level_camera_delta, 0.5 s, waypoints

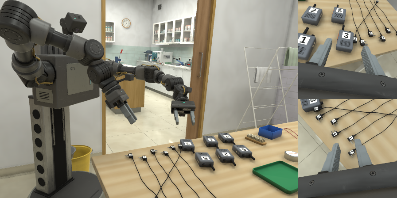R -49 247 740, 59 79 -16, -9 -13 -99, 31. L 177 303 903, 1 46 -89, -100 0 -1, 61. Camera 393, 1 22 98, 100 -4 0

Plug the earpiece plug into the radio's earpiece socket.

done
